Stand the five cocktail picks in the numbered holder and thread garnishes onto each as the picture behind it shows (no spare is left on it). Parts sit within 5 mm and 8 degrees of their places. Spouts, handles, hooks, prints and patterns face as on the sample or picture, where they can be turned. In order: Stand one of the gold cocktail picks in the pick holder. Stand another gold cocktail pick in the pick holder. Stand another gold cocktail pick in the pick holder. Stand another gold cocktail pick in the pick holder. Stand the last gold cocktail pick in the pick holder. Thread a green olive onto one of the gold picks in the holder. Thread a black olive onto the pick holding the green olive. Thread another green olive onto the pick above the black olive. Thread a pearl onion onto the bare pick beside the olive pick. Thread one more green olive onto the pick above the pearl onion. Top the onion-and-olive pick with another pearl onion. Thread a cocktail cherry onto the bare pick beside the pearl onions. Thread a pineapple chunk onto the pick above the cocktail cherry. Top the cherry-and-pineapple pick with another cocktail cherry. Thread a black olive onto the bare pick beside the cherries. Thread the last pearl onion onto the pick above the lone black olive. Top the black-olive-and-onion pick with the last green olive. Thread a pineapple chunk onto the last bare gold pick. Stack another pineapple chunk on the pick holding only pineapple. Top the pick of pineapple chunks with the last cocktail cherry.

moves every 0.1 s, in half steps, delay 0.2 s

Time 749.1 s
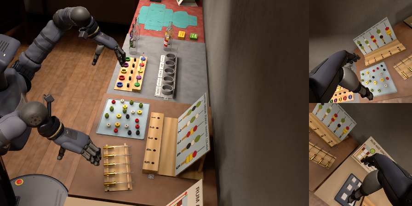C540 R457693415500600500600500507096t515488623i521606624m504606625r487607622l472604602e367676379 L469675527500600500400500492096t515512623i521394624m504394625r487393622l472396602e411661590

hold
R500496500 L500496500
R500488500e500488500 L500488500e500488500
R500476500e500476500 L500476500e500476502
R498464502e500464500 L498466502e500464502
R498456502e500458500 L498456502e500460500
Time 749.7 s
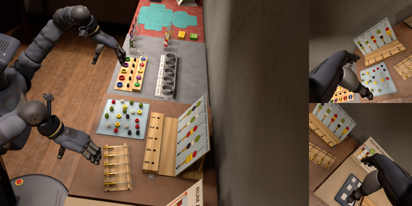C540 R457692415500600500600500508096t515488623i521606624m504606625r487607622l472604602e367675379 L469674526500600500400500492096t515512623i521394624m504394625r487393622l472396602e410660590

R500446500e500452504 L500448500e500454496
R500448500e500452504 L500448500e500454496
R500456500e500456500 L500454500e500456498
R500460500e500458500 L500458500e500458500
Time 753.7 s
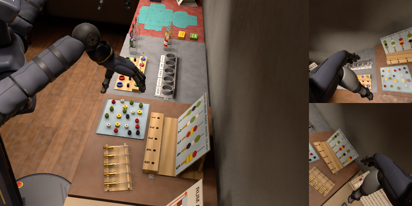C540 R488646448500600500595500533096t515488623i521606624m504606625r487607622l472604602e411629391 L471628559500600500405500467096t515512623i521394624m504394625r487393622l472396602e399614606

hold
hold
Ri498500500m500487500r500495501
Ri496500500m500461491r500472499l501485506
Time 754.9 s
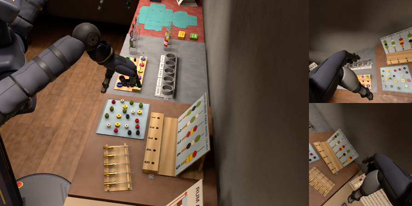C540 R488646449500600500595500533072t515488623i516605624m506544575r490540568l479538563e411629391 L471628559500600500406500467096t515512623i521394624m504394625r487393622l472396602e399614606

R505516491505498504500
R509528484508498509500
R513542477511496512500e511536483
R518558474515494513500e515550477
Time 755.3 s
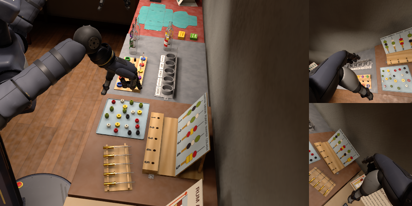C540 R489648448499600502594500533072t515488623i516605624m506543575r490540566l478539560e411631390 L471628559500600500406500467096t515512623i521394624m504394625r487393622l472396602e399614606

R520572475518492516500e520562475
R519586478522490519500e526574476
R519600487523488521500e532588478
R516614501524484524500e536596484
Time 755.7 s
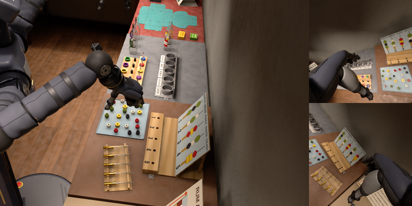C540 R492662443487598514592507538072t515488623i516605624m506543575r490540566l478539560e415641385 L471628559500600500406500467096t515512623i521394624m504394625r487393622l472396602e399614606

R512624516526480524500e536602490
R507632533528476525500e542606500
R501634552531472524500e545612509
R492632571531470524500e549614523
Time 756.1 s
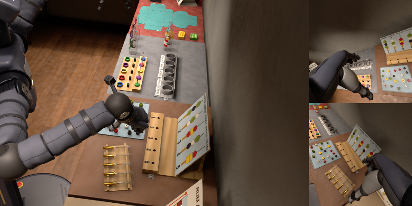C540 R494686445468590529584514552072t515488623i516605624m506543575r490540566l478539560e422661382 L471628559500600500406500467096t515512623i521394624m504394625r487393622l472396602e399614606

R482624580522462517500e550608534
R476612581513454506500e553598545
R472600581509448498500e553590553
R469586585507444496500e553580562
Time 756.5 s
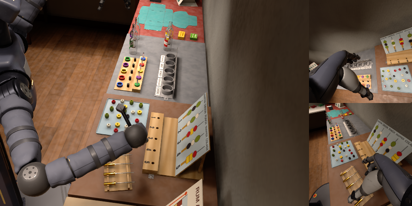C540 R491713459447578533566513574072t515488623i516605624m506543575r490540566l478539560e432685386 L471628559500600500406500467096t515512623i521394624m504394625r487393622l472396602e399614606

R466574588508444494500e553570568
R466562588508446494500e548558569
R465552581506450493500e545546568
R468540574507454492500e538536563
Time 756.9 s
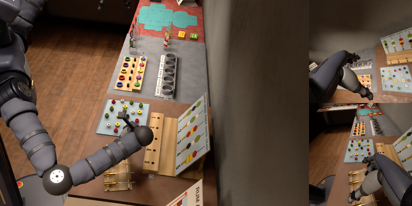C540 R484731477439578515531507595072t515488623i516605624m506543575r490540566l478539560e444703399 L471628559500600500406500467096t515512623i521394624m504394625r487393622l472396602e399614606

R470530564507460492500e531528557
R474524553504466493500
R480516540504474495500
R486510527503482497500
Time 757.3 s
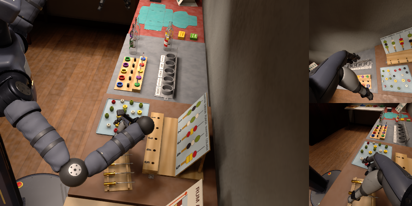C540 R478739491441581498499501600072t515488623i516605624m506543575r490540566l478539560e452711413 L471628559500600500406500467096t515512623i521394624m504394625r487393622l472396602e399614606

R492506514
R496502505501496498500
hold
R501498498500500500500
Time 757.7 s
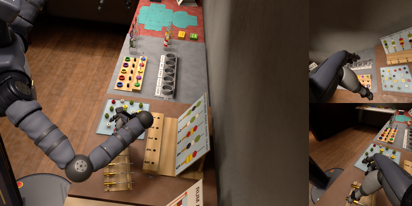C540 R475742496443582493487500599072t515488623i516605624m506543575r490540566l478539560e455714419 L471628559500600500406500467096t515512623i521394624m504394625r487393622l472396602e399614606

hold
R500500500
Rt500501500i500499500
R500508500t500509501i499491501
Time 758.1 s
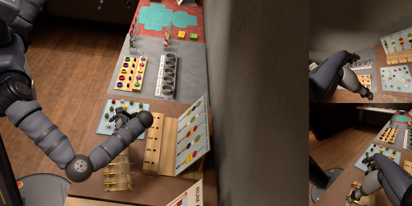C540 R475742496443582492487500599072t515488623i516605624m506543575r490540566l478539560e455714420 L471628559500600500406500467096t515512623i521394624m504394625r487393622l472396602e399614606

R499518498t500511501i500489501
R499524496t500515501i500484501
R499526496t500513500i500486500
R501526498t500513500i500487500
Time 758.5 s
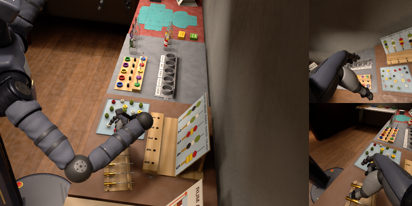C540 R475743496443582492487500599060t515495624i515597625m506543575r490540566l478539560e455714420 L471628559500600500406500467096t515512623i521394624m504394625r487393622l472396602e399614606

R501528498t500513500i500487500
R501528498t500513500i500487500
R499526498t500511500i500488500
R501526498t500509500i500489500
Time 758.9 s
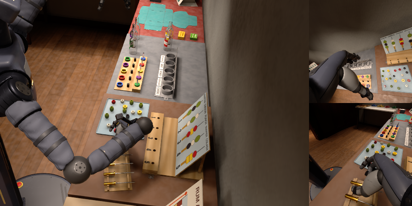C540 R475750495443582492487500599033t515513624i515578625m506543575r490540566l478539560e454716420 L471628559500600500406500467096t515512623i521394624m504394625r487393622l472396602e399614606

R501526498t500508500i500496500
R501526498t500507500i500496500
R499528498t501507498i501491498m500500499r500501499l501500499
R501528498500502500500t500502500i500498500m500500499r500501500l501500500
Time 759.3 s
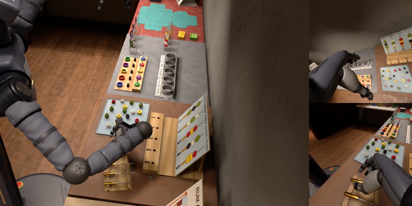C540 R475755495443582492487500599017t515523624i515567625m506543575r490540566l478539560e453718420 L471628559500600500406500467096t515512623i521394624m504394625r487393622l472396602e399614606

R500526500t501508498i501492498r500500499l500500499
R500518500t501517495i502485495m500500497r500500497l500500498
Rt500501500i500498500m500500501r500500501l500499500
Rt499493502i499508502l500500501
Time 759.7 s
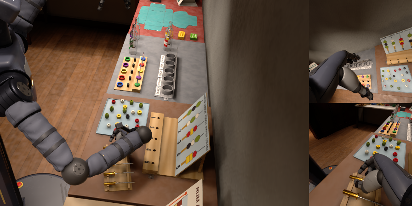C540 R475761495443582493488500599009t516529624i516562625m506543574r490540565l479539559e451720421 L471628559500600500406500467096t515512623i521394624m504394625r487393622l472396602e399614606

Rt499489503r500500502
hold
R499510502i499503501
R498526506
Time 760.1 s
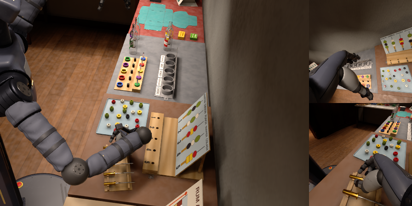C540 R475762495443582493488500599009t515529624i516564625m506543575r490540566l478539559e451720421 L471628559500600500406500467096t515512623i521394624m504394625r487393622l472396602e399614606

R496532507
R498526506500498500500t500501501i500498500
R499518504t500505501i501494500e503500505
R499514502t500505500i501494500
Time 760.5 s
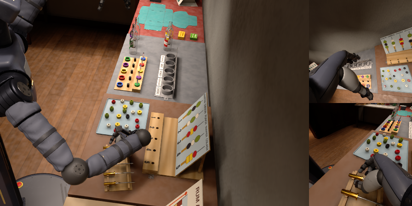C540 R475767496443582493488500599011t515528624i515566626m506543575r490540566l478539560e451722422 L471628559500600500406500467096t515512623i521394624m504394625r487393622l472396602e399614606

R500510500t500506500i501494500
Rt499506500i500494500
Ri500494500
Rt500502499i500497499
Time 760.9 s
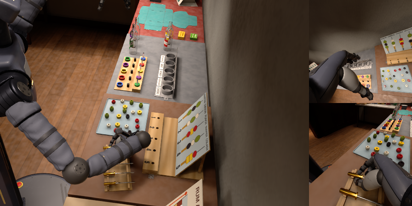C540 R475769496443582492487500599003t515533625i516559626m506543575r490540566l478539560e451722423 L471628559500600500406500467096t515512623i521394624m504394625r487393622l472396602e399614606

R500500500t501506497i501493497m500500498r500500499l501500499
Rt501511496i502489496m500500497r500500497l501500497
Rt501513496i502488496m500500497
R500486500499502496500i502488496m500500497r500500497
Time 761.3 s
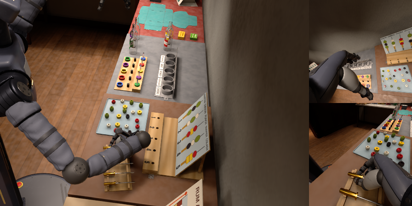C540 R475769496443582492487500599001t515535624i516557626m506543574r490540565l479539559e451722423 L471628559500600500406500467096t515512623i521394624m504394625r487393622l472396602e399614606

R499468502500506487500m500500497r500500497l501500498
R511454512498512479500m500500497l501501498
R525452528496514472500m500500497r500500497l501501498
R546460549493516467500m500500497r500500497l500500498
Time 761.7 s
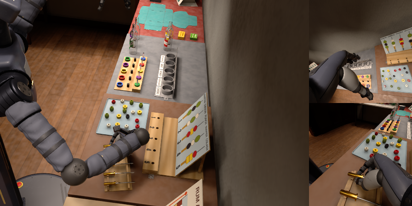C540 R475765496448585494490501599000t515535624i516557626m507544570r490540562l479539556e451721421 L471628559500600500406500467096t515512623i521394624m504394625r487393622l472396602e399614606

R562476564494516465500
R570484573496518465500m500500497r500501497l500500498
R571486575496518465500
R571486575494516465500
